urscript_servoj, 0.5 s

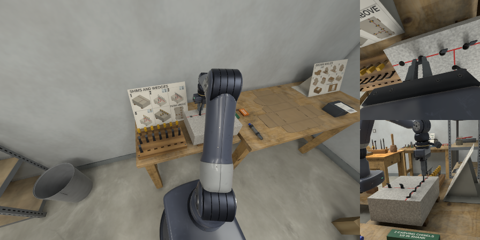R joints 19 47 63 0 70 -19, 582 -176 133, 0 0 -100, -1 -100 0, 14. Torso joints 494. Base. Camera 18 131 699, 65 -18 -74, -27 -96 0
servoj([0.3287, 0.8166, 1.1050, 0.0060, 1.2187, -0.3245])
rq_move(224)
set_torso([0.494])
set_base([0.000, 0.000, 0.0000])

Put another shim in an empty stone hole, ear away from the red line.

servoj([0.3281, 0.8549, 1.1296, 0.0068, 1.1546, -0.3244])
rq_move(255)
set_base([0.000, 0.000, -0.0004])
